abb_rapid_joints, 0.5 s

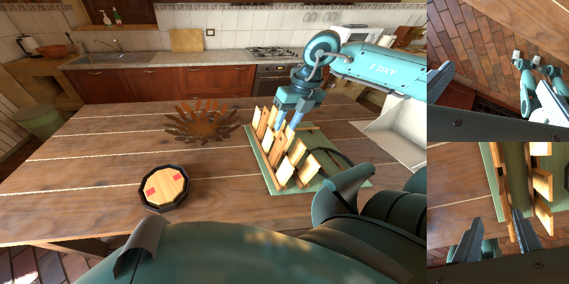R joints 132 81 -119 118 -79 97 -128, 357 -370 229, 1 1 -100, -26 -96 -1, 40. L joints 1 116 21 100 120 -106 19, 340 429 379, 0 1 -100, 1 -100 -1, 110. Torso joints 479. Base. Head -21 45. Camera 105 -30 510, 66 -25 -70, -36 -93 0
T_ROB_R: MoveAbsJ [131.7,81.2,-118.7,118.4,-78.6,97.4,-128.3], vmax, fine, tool0;
T_ROB_R: g_MoveTo 39.9;
T_ROB_L: MoveAbsJ [1.5,115.8,21.4,100.0,120.3,-105.9,19.3], vmax, fine, tool0;
T_ROB_L: g_MoveTo 110.0;
Set_torso [478.7];
Set_base [0.0,0.0,0.0];
Set_head [-21.0,44.7];

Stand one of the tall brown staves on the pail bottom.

T_ROB_R: MoveAbsJ [132.1,82.2,-121.0,117.9,-80.2,97.3,-129.5], vmax, fine, tool0;
T_ROB_R: g_MoveTo 31.9;
T_ROB_L: MoveAbsJ [1.4,116.0,21.5,99.8,120.4,-105.9,19.3], vmax, fine, tool0;
Set_torso [477.5];
Set_head [-20.9,44.7];
